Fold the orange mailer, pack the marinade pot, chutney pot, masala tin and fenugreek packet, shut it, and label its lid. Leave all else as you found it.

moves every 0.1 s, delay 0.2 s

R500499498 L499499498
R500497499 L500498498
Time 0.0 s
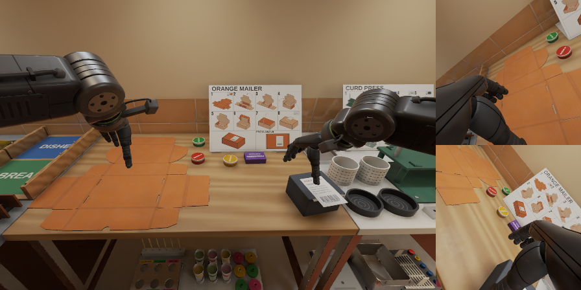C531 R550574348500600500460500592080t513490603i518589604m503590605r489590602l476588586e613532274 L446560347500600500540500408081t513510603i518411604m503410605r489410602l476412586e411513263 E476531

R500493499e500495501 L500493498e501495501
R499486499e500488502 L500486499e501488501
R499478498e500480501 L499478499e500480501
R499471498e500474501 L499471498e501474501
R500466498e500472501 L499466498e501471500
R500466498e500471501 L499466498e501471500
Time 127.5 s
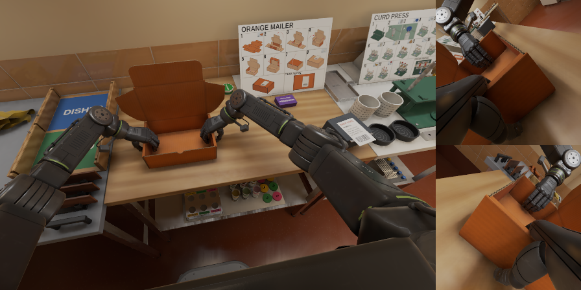C554 R492649367491600498402491483024t513521604i518558605m503558605r490558602l476560592e556589312 L433649356507600503402508482024t513478604i517442605m504442605r489442602l477440592e405590280 E490554

R516445495499510508500t500492500i500508500m500508500r500509500l500508500 L493434474502490492500e452477466
R524461499499515505500t500487500i500513500m500513500r500514500l500513500 L486442462501485493500e448478451
R533478502499521502500t500484500i500516500m500516500r500516500l500515498 L480450450501480495500
R538489504499524501500t500482500i500517500m500517500r500516500l500514496e544495485 L477455441500477497500
R542495505499526500500t500485500m500515500r500514500l500511496 L475458437500475498500
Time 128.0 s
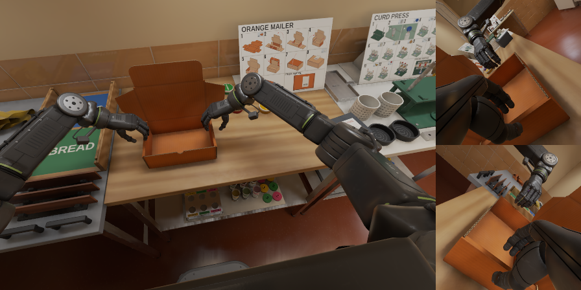C554 R497629366482598498402482494045t513511605i518568605m503568605r490569602l476571592e573586310 L431625349516598508406518471024t513478604i517442605m504442605r489442602l477440592e386581266 E490554

R544498506499527499500l500507497 L475459435500474498500
R544499506499527499500i500504500 L475459435500474498500
R544499507499527499500 L475459435500474498500
R544500507500527499500 L476460435499474498500
R544499507500527499500 L477461438499475498500
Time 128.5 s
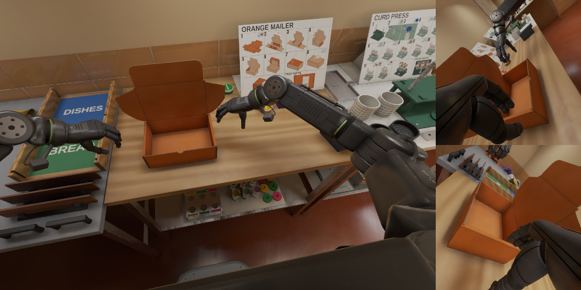C554 R512627369483598503406483528079t513493604i518585605m503586605r490586603l477584588e589584303 L421609326515598514421520442024t513478604i517442605m504442605r489442602l477440592e370564235 E490554

R544500507500527498500 L483471452499481499500
R544499507500527498500 L491482471
R543499507499527498500
R543500508499527499500
R543499508499527499500
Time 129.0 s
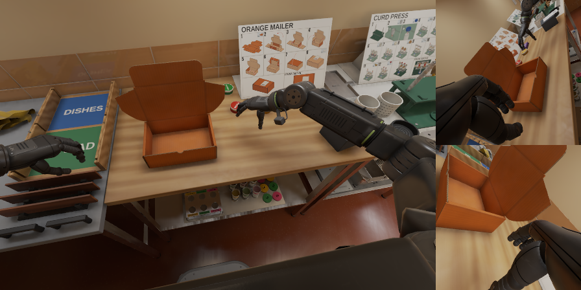C554 R529627372487599508421485560080t513493604i518585605m503586605r490586603l477584588e599581297 L413597308511598518439521423024t513478604i517442605m504442605r489442602l477440592e370541216 E490554

R542499507500527499500
R532499505500520499500
R519499502
R509499501500505499500
R503499500
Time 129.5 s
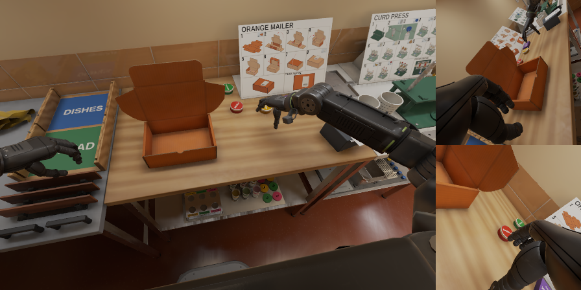C554 R544627375491599511445486582080t513493604i518585605m503586605r490586603l477584588e605578291 L413597308512598517440521423024t513478604i517442605m504442605r489442602l477440592e370541215 E490554

hold
hold
L500499498
hold
B503499500
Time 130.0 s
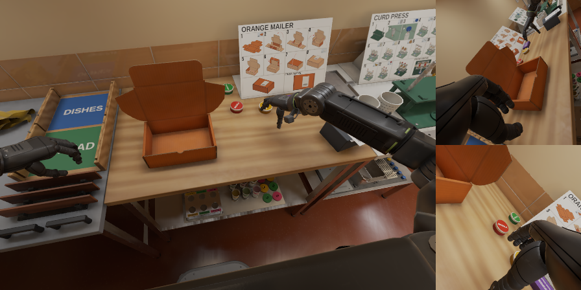C554 R546627375492599511447487584080t513493604i518585605m503586605r490586603l477584588e605578291 L413597308512598517440521423024t513478604i517442605m504442605r489442602l477440592e370541215 E490554

B511496501
B524491502
B537487502
B546483502
B550482503
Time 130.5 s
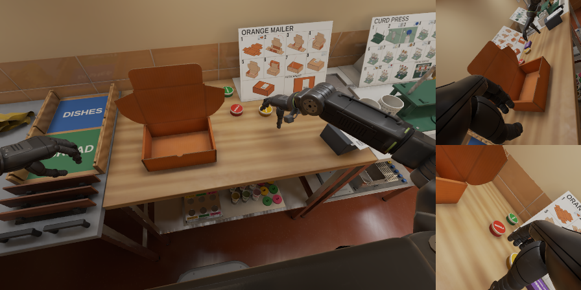C554 R546626376493599511447486584080t513493604i518585605m503586605r490586603l477584588e605578294 L413597309512598518440521423024t513478604i517442605m504442605r489442602l477440592e370541218 E490554

B549482503
B544484503
B535487502
B522492502
hold
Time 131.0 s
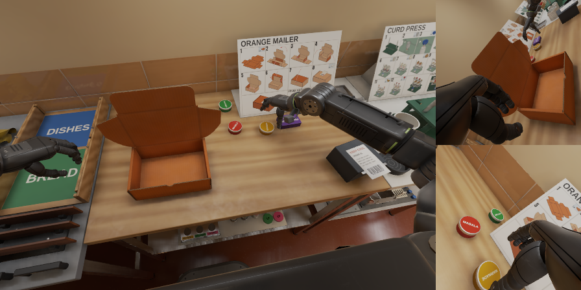C555 R545627374492599510447487584080t513493604i518585605m503586605r490586603l477584588e605578289 L413597307512598517440520423024t513478604i517442605m504442605r489442602l477440592e370540213 E490554

hold
hold
hold
hold
hold
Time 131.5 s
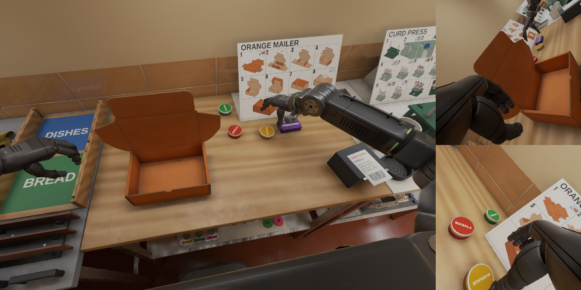C554 R546626376493599511447487584080t513493604i518585605m503586605r490586603l477584588e605578292 L413597308512598517440521423024t513478604i517442605m504442605r489442602l477440592e370540216 E490554

hold
hold
hold
hold
hold
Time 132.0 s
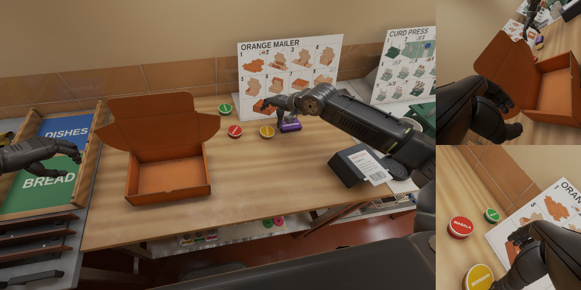C554 R545627375492599511447487584080t513493604i518585605m503586605r490586603l477584588e605578291 L413597308512598517440521423024t513478604i517442605m504442605r489442602l477440592e370541215 E490554

hold
Rt500499500
Ri501502500m501501500r499492501l500498501
Rt500498499i502503499m502502500r500464492l502479504
Rt500497499i502503499m502503500r501452472l505455492
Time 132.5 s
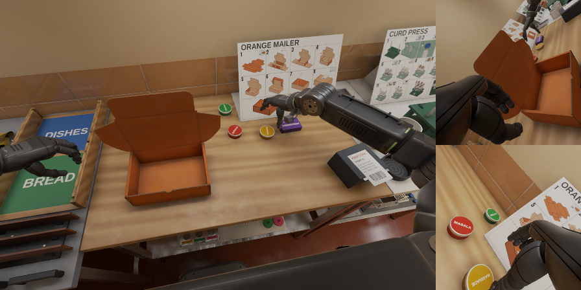C554 R545627375492599511447487584080t513493604i518586605m503586605r490584603l477583588e605578291 L413597308512598517440521423024t513478604i517442605m504442605r489442602l477440592e370541215 E490554

Rm501503500r502462459l505453469
Rr501485465l503474461
Rr501497481l500495473
Rl500502490
Rt500503501i500499500m500499500r500500497l501501496
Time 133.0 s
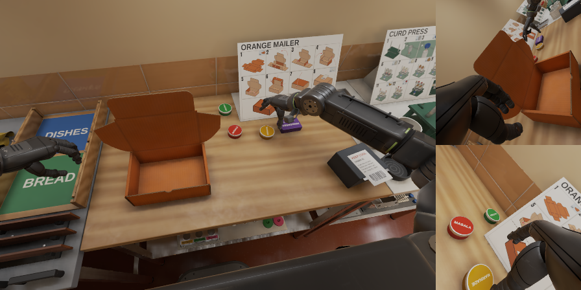C554 R545627375492599511447487584080t513490603i520588605m505590606r491534559l482532554e605578291 L413597308512598517440521423024t513478604i517442605m504442605r489442602l477440592e370541215 E490554

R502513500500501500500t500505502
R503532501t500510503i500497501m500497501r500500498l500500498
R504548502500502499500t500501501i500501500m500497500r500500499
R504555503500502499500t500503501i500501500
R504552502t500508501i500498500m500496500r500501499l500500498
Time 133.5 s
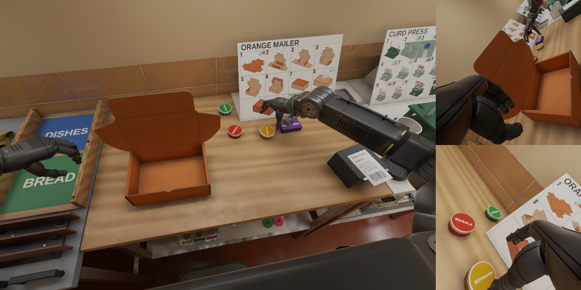C554 R546634376492599510448487584076t513497605i519584606m505587606r491534555l482533550e604581291 L413597308512598517440521423024t513478604i517442605m504442605r489442602l477440592e370541215 E490554

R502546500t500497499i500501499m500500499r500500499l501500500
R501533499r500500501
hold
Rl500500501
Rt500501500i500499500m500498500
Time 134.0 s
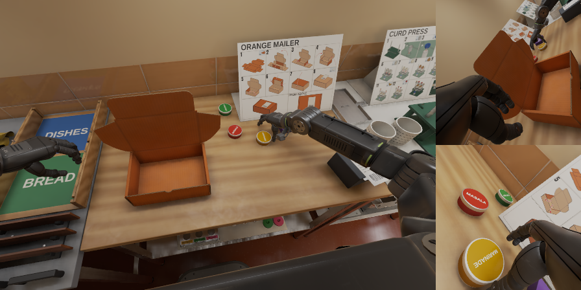C554 R547650376493599510449488585079t513494604i520585605m505586605r492534555l482533550e599587291 L413597308512598517440521423024t513478604i517442605m504442605r489442602l477440592e370541215 E490554

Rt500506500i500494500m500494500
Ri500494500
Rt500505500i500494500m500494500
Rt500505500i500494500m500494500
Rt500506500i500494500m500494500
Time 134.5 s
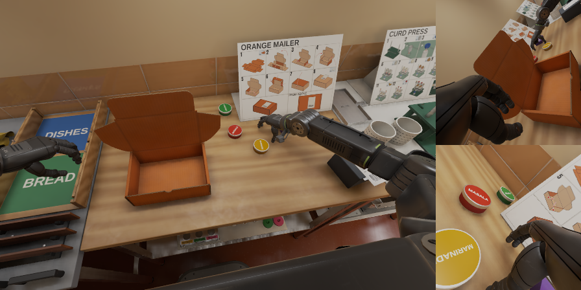C554 R547651377494599511449488585067t513499604i519579605m505580605r492534555l482533550e599588291 L413597308512598517440521423024t513478604i517442605m504442605r489442602l477440592e370541215 E490554

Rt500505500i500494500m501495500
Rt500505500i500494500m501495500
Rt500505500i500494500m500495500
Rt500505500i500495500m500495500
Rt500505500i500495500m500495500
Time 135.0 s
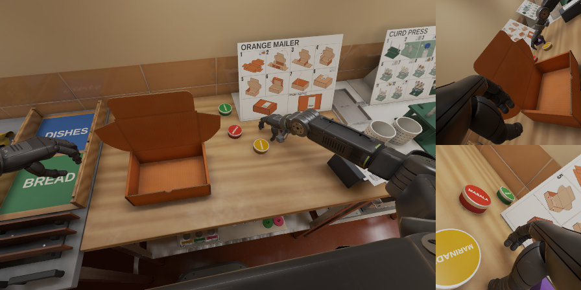C554 R547651377494599511449488585050t513507604i519569605m506571605r492534555l482533550e599588291 L413597308512598517440521423024t513478604i517442605m504442605r489442602l477440592e370541215 E490554

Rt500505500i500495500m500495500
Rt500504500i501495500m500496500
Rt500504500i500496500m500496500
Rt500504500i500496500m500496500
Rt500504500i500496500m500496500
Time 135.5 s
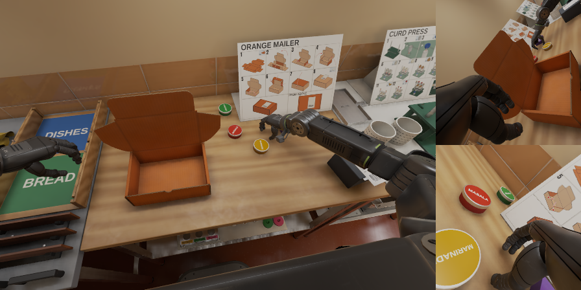C554 R547651377494599511449488585036t513514604i520561605m505564605r492534555l482533550e599588291 L413597308512598517440521423024t513478604i517442605m504442605r489442602l477440592e370541215 E490554

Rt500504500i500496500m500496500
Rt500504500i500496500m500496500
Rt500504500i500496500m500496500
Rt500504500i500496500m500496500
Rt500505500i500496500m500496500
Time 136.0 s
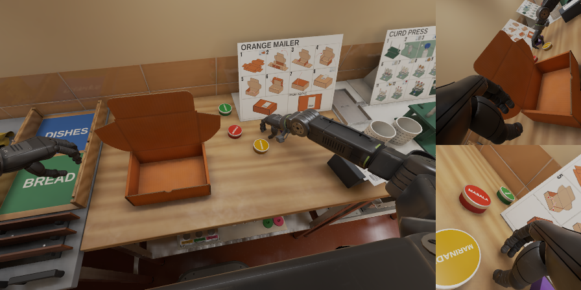C554 R547651377494599511449488585023t513520605i520555605m505557605r492534555l482533550e599588291 L413597308512598517440521423024t513478604i517442605m504442605r489442602l477440592e370541215 E490554

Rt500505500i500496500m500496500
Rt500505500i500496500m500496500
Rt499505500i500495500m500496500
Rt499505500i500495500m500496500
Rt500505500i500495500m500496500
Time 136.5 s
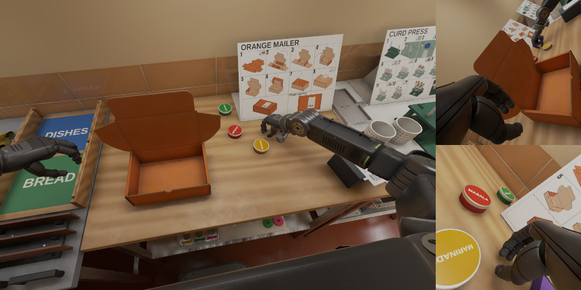C554 R547651377494599511449488585010t513527605i520548605m505551605r492534555l482533550e599588291 L413597308512598517440521423024t513478604i517442605m504442605r489442602l477440592e370541215 E490554

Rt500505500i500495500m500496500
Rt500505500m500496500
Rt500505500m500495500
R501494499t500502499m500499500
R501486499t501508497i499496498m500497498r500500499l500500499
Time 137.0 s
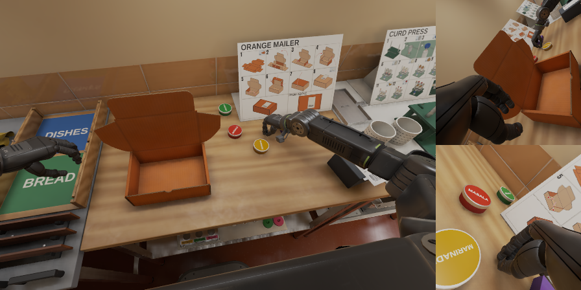C554 R547651377494599511449488585000t512534605i520543606m505544605r492534555l482533550e599588291 L413597308512598517440521423024t513478604i517442605m504442605r489442602l477440592e370541215 E490554

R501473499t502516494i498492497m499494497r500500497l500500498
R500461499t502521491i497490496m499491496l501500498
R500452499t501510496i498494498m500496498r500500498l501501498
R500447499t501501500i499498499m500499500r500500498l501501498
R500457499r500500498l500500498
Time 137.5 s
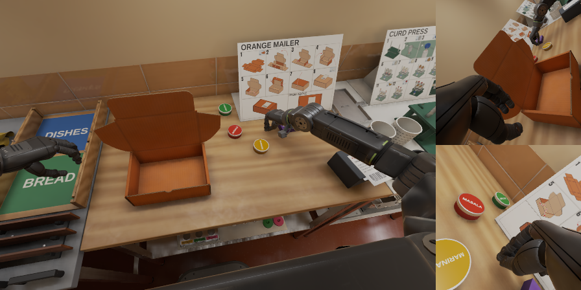C554 R547641377494599511449487585000t512539603i520542605m505543605r492534553l482533548e602584291 L413597308512598517440521423024t513478604i517442605m504442605r489442602l477440592e370541215 E490554

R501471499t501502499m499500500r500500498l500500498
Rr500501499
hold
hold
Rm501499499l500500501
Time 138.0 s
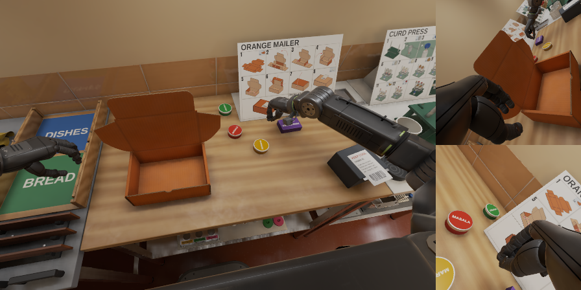C554 R547630377494599511449488585000t512537604i520542605m504544605r492535550l482534545e604580291 L413597308512598517440521423024t513478604i517442605m504442605r489442602l477440592e370541215 E490554

R500500499i500498499m500499499
R497500494t500496501i501504501m501505501r500500501
R494502487t500477504i502522504m501522504r500500502l500500501
R491502480t500460501i501535502m501533502r500501503l500499503
R489503476t500463498i499531499m500531499r500500503l500499503
R488503474i498521497m499522497l501499502
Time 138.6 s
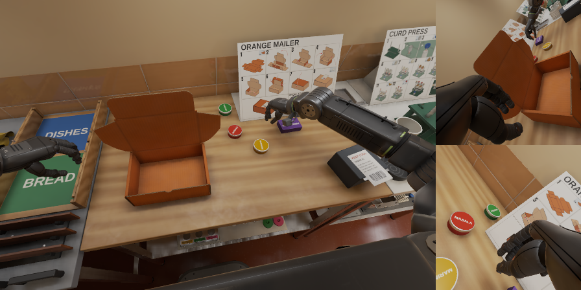C554 R546630374494599511449488585035t513516608i523563609m506564608r492535552l482533547e605580290 L413597308512598517440521423024t513478604i517442605m504442605r489442602l477440592e370541215 E490554

R487503474i498512497l501500501
R488504475r500499501
R489504476t500499500m500501500
R490506479e503500495
R492508483
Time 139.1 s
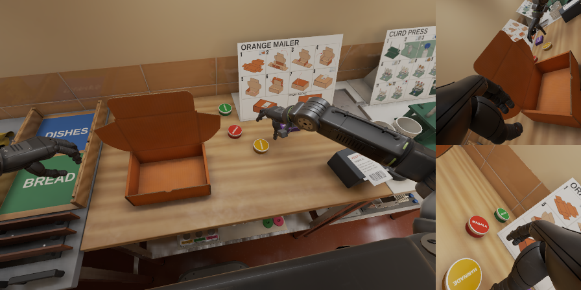C554 R541632365494599511449487585080t512493604i520585605m505586605r492534555l482533550e607581286 L413597308512598517440521423024t513478604i517442605m504442605r489442602l477440592e370541215 E490554

R495511488
R497514492
R499515496
R500515498
R500512498
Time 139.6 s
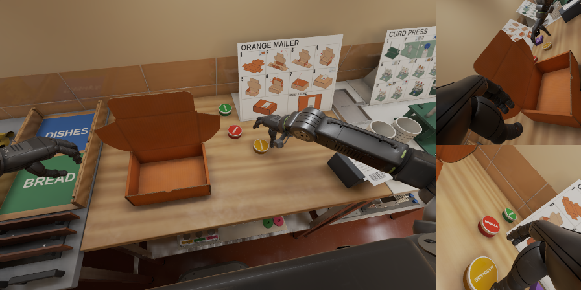C554 R539636360494599511449488585080t512493604i520586605m505586605r492534555l482533550e607582285 L413597308512598517440521423024t513478604i517442605m504442605r489442602l477440592e370541215 E490554

R500508498
hold
hold
hold
R501512498
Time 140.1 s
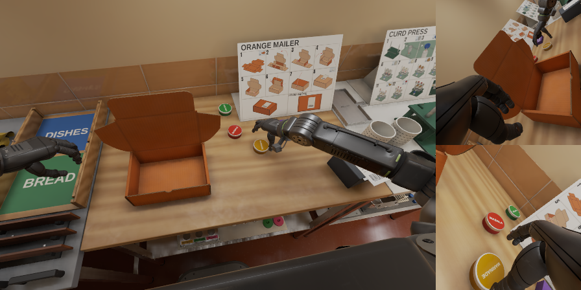C554 R539640360494599511449488585080t512493604i520586605m505586605r492534555l482533550e607584285 L413597308512598517440521423024t513478604i517442605m504442605r489442602l477440592e370541215 E490554

R501524496
R501532496
R500532496
R500523498
hold
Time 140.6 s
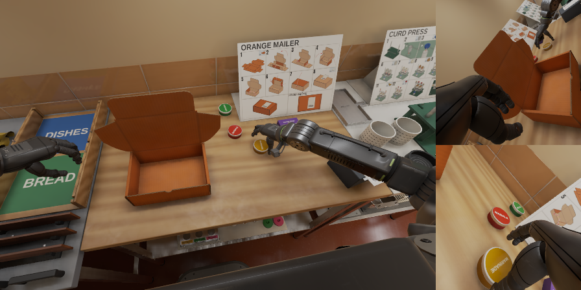C554 R539647359493599511449488585080t512493604i520586605m505586605r492534555l482533550e605587284 L413597308512598517440521423024t513478604i517442605m504442605r489442602l477440592e370541215 E490554

hold
Rt500504500i500496500m500498500
Rt500506500i500494500m500495500
Rt500505500i500494500
Rt500505500i500494500m500495500
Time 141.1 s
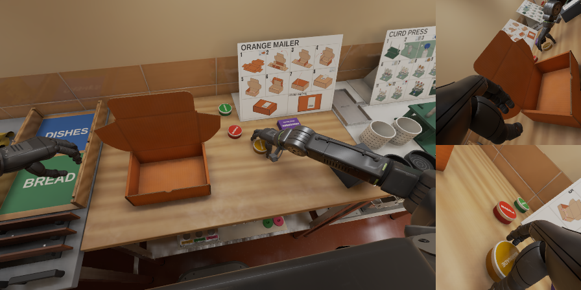C554 R539651359494599511449488585073t512497604i520581605m505583605r492534555l482533550e604589284 L413597308512598517440521423024t513478604i517442605m504442605r489442602l477440592e370541215 E490554

Rt500506500i500494500m500495500
Ri500494500m500495500
Rt500505500i500494500m500495500
Rt500505500i500494500m500495500
Rt500505500i500494500m500495500
